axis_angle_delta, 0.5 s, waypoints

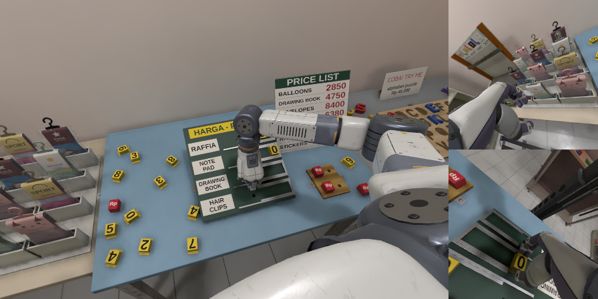R 434 -325 75, 34 -8 -94, -90 27 -35, 30, tips 15 24 124, 24 68 126, 6 69 125, -10 43 56, -22 42 51. L 470 390 264, 0 0 -100, -97 -25 0, 37, tips 15 -20 124, 24 -73 125, 6 -73 125, -10 -41 66, -21 -39 59. Base. Head -31 49. Camera 116 -39 696, 56 -33 -76, -51 -86 0

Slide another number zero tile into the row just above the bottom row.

right position: -1.3 -5.1 -0.1; rotation: -0.34 0.85 -0.41 0.1; gripper: 1.4; thumb: 0.1 1.5 -0.3; index: -0.1 -0.8 -0.2; middle: 0.0 -0.6 -0.2; ring: 0.0 0.0 0.0; little: 0.1 -0.1 0.1
left position: 0.0 -0.1 0.0; gripper: 3.7; thumb: 0.0 0.0 0.0; index: 0.0 0.0 0.0; middle: 0.0 0.0 0.0; ring: 0.0 0.0 -0.1; little: 0.0 0.0 -0.1
base: 0.0 0.0 0.0
head: 0.1 0.0
